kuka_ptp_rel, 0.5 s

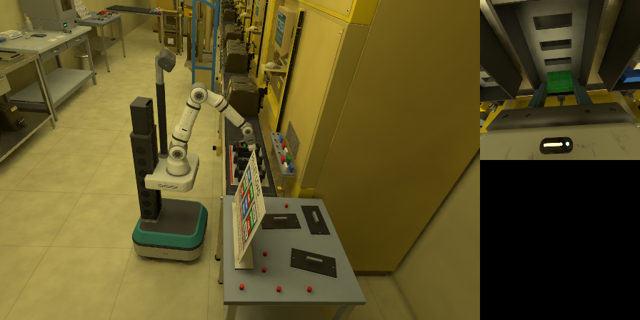R joints -9 12 119 -1 26 4, 563 74 31, 37 5 -93, -10 99 1, 50. Torso joints 304. Base. Camera 417 -1481 1048, 2 83 -56, 99 4 10

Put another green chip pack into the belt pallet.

PTP_REL {A1 0.00, A2 0.98, A3 0.60, A4 -0.08, A5 -1.57, A6 0.09}
GRIP(41.6)
